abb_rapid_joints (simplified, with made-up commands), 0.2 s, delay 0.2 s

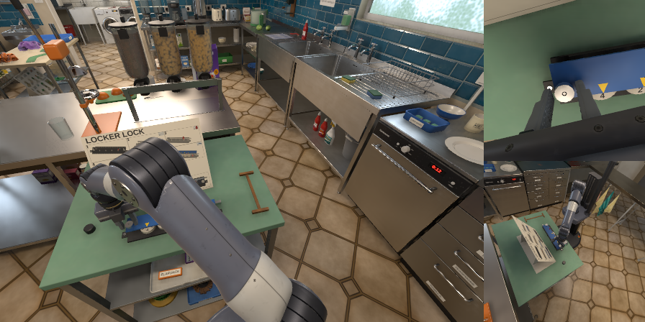R joints -33 54 62 0 63 -145, 536 310 51, 0 0 -100, -3 -100 0, 33. Torso joints 521. Base. Camera 17 119 693, 67 -31 -67, -42 -91 0
MoveAbsJ [-32.9,54.5,62.0,0.3,63.4,-145.3], v10, fine, tool0;
g_MoveTo 33.3;
Set_torso [520.7];
Set_base [0.0,0.0,0.0];

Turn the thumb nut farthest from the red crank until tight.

MoveAbsJ [-32.9,54.4,62.1,0.3,63.4,-145.2], v10, fine, tool0;
g_MoveTo 20.3;
